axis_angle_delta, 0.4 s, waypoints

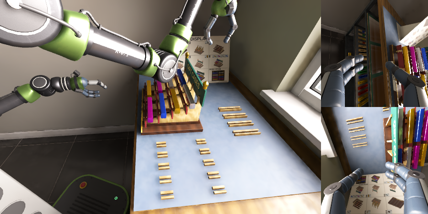R 583 -555 353, 1 -7 -100, -35 93 -7, 50, tips 0 -34 146, 12 33 147, -12 32 147. L 417 -23 95, 68 -39 -62, 17 -74 65, 50, tips 0 34 146, 12 -33 147, -12 -33 147. Base. Camera -108 -528 523, 73 24 -64, 31 -95 1

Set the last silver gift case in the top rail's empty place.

right position: 3.7 -3.5 3.0; rotation: 0.98 0.19 -0.06 3.5; gripper: 5.0; thumb: 0.0 0.0 0.0; index: 0.0 0.0 0.0; middle: 0.0 0.0 0.0
left position: 0.0 0.0 0.0; thumb: 0.0 0.0 0.0; index: 0.0 0.0 0.0; middle: 0.0 0.0 0.0
base: 0.0 0.0 0.0
